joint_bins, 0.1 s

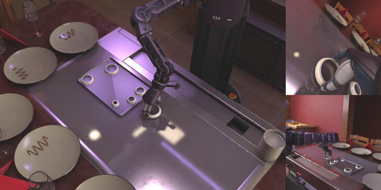R joints 86 44 -113 91 44 -61 95, 578 -235 26, 0 0 -100, 90 -44 0, 72, tips 13 -3 104, 19 81 105, 5 82 105, -8 35 48, -18 34 44. Torso joints 599. Base. Camera 1486 -41 1233, -62 -16 -77, -25 97 0

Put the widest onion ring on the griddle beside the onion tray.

126 127 128 127 127 129 129 180 128 128 128 128 128 128 128 128 128 128 128 128 128 128 128 128 128 128 128
